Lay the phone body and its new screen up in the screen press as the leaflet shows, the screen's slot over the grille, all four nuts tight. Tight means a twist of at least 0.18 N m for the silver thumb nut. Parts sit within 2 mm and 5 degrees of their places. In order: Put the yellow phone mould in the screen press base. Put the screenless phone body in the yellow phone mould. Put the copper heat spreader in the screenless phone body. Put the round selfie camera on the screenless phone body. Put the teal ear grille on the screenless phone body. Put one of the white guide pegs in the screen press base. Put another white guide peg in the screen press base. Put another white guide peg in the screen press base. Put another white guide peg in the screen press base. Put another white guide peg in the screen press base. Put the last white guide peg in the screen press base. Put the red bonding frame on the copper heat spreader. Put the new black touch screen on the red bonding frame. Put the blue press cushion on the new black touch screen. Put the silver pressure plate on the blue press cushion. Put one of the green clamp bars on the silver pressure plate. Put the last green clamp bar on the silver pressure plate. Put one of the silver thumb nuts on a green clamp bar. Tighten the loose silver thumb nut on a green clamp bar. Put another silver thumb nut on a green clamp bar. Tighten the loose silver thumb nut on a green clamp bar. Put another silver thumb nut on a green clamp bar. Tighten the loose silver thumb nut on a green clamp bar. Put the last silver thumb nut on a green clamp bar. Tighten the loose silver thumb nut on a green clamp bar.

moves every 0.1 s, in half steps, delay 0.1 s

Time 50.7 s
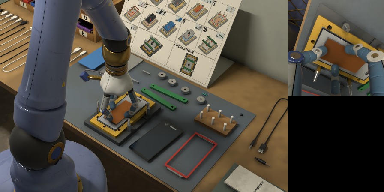C541 R486708470498600497563503577042t500472646i526513647m473513647e466583424

hold
Rt500502499i494499498m505499498
Rt500498500i498501499m502501499
Rt500495500i502503500m498503500
Rt500493500i504504500m497504500
Rt500495500i505504500
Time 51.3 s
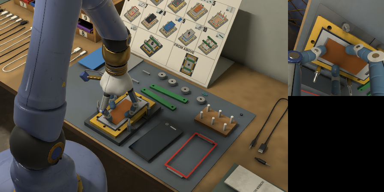C541 R486708470498600497563503577046t500469646i527515646m472515646e466584424

Ri503502500
R500494500i501501500
R500484500
R500476500
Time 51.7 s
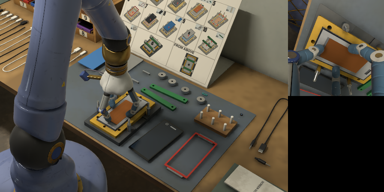C541 R486708470498600497563503577054t500465646i530517646m470517646e466583424

R500476500
R500484500
hold
R500498500
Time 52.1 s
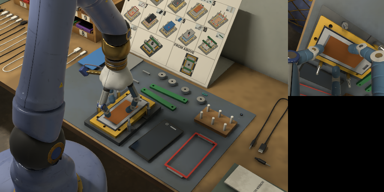C541 R486704470498600497563503577054t500465646i530518646m470517646e464582421

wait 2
R507498507503500497500t500494500i505503500m495503500
R515494519507500493500t500488500i510506500m490506500
R524490532513500491500t500486500i512507500m488507500
R533486541517500486500
